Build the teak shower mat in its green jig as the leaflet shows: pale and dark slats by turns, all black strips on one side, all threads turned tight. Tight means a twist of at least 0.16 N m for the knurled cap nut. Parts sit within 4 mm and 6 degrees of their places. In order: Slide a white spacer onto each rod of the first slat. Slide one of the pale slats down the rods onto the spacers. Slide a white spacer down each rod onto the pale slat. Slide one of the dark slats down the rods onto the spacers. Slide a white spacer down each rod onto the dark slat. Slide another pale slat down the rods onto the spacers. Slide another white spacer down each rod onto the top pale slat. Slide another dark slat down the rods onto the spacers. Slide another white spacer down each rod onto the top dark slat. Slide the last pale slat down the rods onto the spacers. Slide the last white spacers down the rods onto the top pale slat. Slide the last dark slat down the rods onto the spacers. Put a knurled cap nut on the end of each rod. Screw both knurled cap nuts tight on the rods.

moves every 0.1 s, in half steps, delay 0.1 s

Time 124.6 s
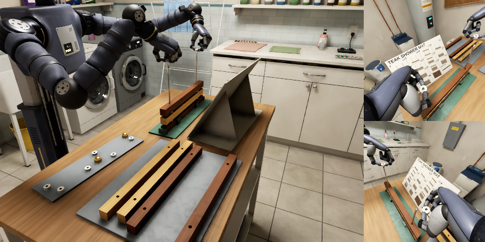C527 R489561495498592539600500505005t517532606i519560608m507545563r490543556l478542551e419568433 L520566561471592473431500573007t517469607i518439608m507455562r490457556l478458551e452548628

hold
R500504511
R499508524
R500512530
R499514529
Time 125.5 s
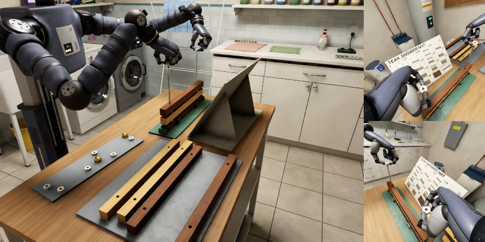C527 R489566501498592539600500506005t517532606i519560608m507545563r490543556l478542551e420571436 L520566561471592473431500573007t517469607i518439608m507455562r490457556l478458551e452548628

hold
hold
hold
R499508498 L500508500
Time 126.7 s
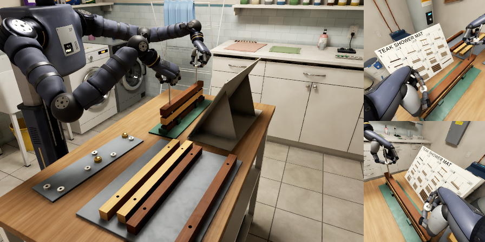C527 R489589502498592539600500506000t518538603i519552605m507545562r490543556l478542551e410583435 L520589562471592473431500573007t517469607i518439608m507455562r490457556l478458551e449559628

R499576498t500504500i501495499 L501572497m500500501r500500501l501500501e490526497
R501572497 L501566497m500500502r500501501e492522497
R500562496t500504499i501495498 L500558500t500498499r500501501l501501501e494520496
R498546496t500505498 L500540500
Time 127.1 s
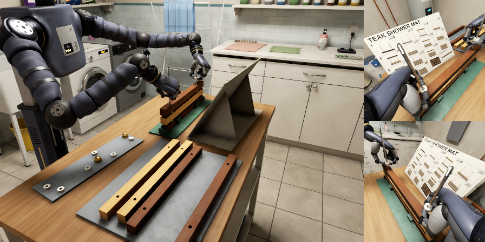C527 R489604502498592539600500506000t519539604i520550605m506545562r490543556l478542551e405588436 L520604562471592473431500573007t518469607i518439608m507455564r490458557l479458552e448564627

R498530496i501495499 L501524497
R500516496 L501510497t499498499i501506497
Rt500506498i500495498
Rt500507497i499495497
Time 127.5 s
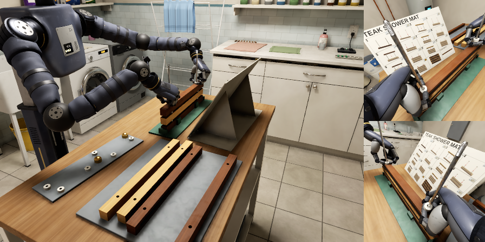C527 R489607501498592539600500506000t519539605i522549606m506545562r490543556l478542551e403589436 L520607561471592473431500573007t518469607i518439608m507455564r490458557l479459552e447566627

Rt500508497 Lt500497499m500500499r500499499l500499499
Rt500507497 Lt500498499i501505498
Rt500502499i500500499m500499503r500499502l500499501 Lt500499499i500502499m500500499r500500499l500500501
Rt499492501i498512501m500499504r500498506l501498505 Lt500501500i500499500m500500501r500501501l500501501
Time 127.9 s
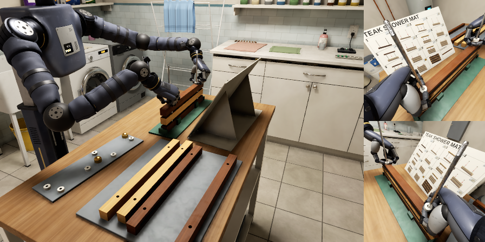C527 R489607502498592539600500506000t518540606i520550607m506545562r490543556l478542551e403589436 L520607562471592473431500573007t518469607i518439608m507455563r490457557l478458552e447566627

Rt499485501i497519501m500497509r500498505l501499506 Lt500503500i500498500m500500501
Rt499484501i497520501m500499510r500499507l501498507 Lt500504500i500497499
Rt500488501i499511500r500499505 Lt500505501i500496499
Rt500491501m500500502r500499503 Lt499506501i499492500m500501504r500501503l501501502
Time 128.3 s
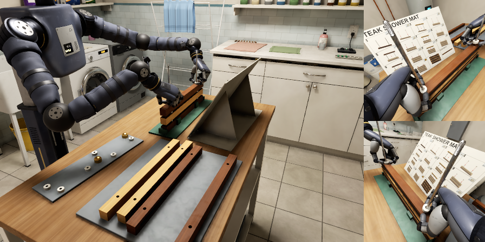C527 R489607501498592539600500505017t517524606i517570608m506543573r490540565l479539559e403589436 L520607561471592473431500573013t518473607i518436607m507455564r490458558l478459552e447566627

Rt499494500m500501502r500500501l500500501 Lt499504499m500501507r500503503l501501504
Rt499498500 Lt499503499i499496500m500501507r500501506l500501503
Rt500503500 Lt500500499m500500505
Rt500504500 Lm500500503l500500502
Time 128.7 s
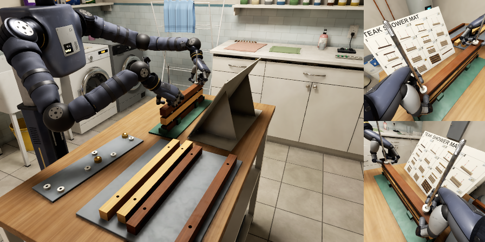C527 R489608501498592539600500505022t516520607i517571608m506544574r490540566l479539560e403589436 L520607561471592473431500573019t517477606i517429608m507456572r490460563l478461556e447566627

Lr500500502
Lr500500502
R500492496 L504494505l501500502
R501484487 L511484511m500500501
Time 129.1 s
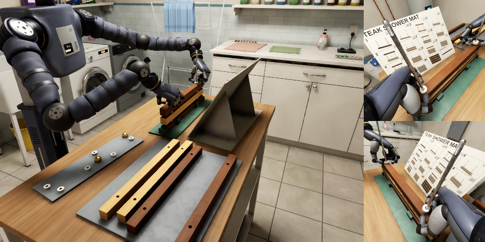C527 R489607501498592539600500506019t517523607i517571608m506544575r490540566l479539560e403589436 L520607562471592473431500573019t517477606i517429607m507456574r490460566l478461558e448565627

R501472476 L518470517
R502462467 L522462521
R502460462 L524460522
R502464467 L522464521
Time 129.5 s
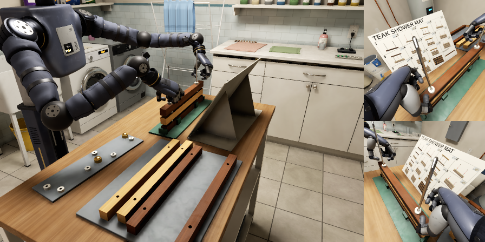C527 R490600494498592539600500505019t517523607i517571608m506544575r490540566l479539560e404585432 L525599566471592473431500573019t517477606i517429607m507456574r490460566l479461559e450561625

R500474478 L515474515
R501484487 L510484509
R500494496 L506492504
R499498498 L501498502
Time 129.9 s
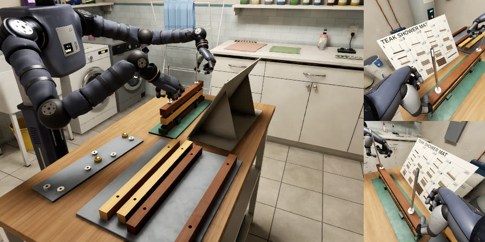C527 R490596491498592539600500506019t517523607i517571608m506544575r490540566l479539560e404583430 L528595569471592473431500573019t517477606i517429607m507456574r490460566l479461559e452558624

hold
R500500500
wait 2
Rt500500501i500501502
Rt501495508i500508510m499500511
Rt501483516i501521517m499509532
Rt501471515i504527513m499537546
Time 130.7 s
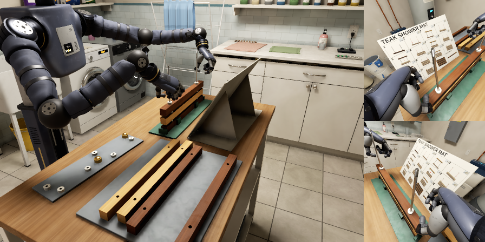C527 R490596491498592539600500505025t517520612i517577615m506543582r490540566l479539560e404583430 L528595569471592473431500573019t517477606i517429607m507456574r490460566l479461559e452558624

Rt499472508i506523505m501559537
Rt498482501i504510501m501552517
Rt498492499i503504500m501527502
Ri502502500m500509499
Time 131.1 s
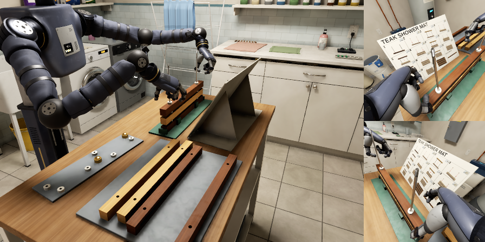C527 R490596491498592539600500506096t516489624i522604625m506602626r490540566l479539560e404583430 L528595569471592473431500573019t517477606i517429607m507456574r490460566l479461559e452558624

hold
R499498492498502501500t499510501i500491501m500492500 L497496503499498498500
R497498477498504501500t499513501i500488501m500488500 L492492507497496499500
R494494455494510500500t500515501i500489500m500488500 L481482517495492498500
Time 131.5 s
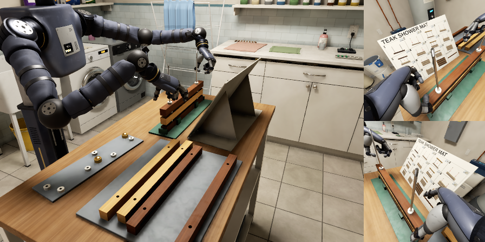C527 R490595489498592539600500505091t515494624i523599626m506601625r490540566l479539560e403583429 L527595569472592473431501572019t517477606i517429607m507456574r490460566l479461559e450559626

R492492428489516500500t500512500i500491499m500488500 L469468526491486495500
R487492410489518500500t500512500i500490500m500488500 L455458533489482494500
R479498403487518501500t500513500i500489500m500488500 L443452534488480492500
R475506402487518501500t500512500i500488500m500488500 L435450531488482492500e428486588
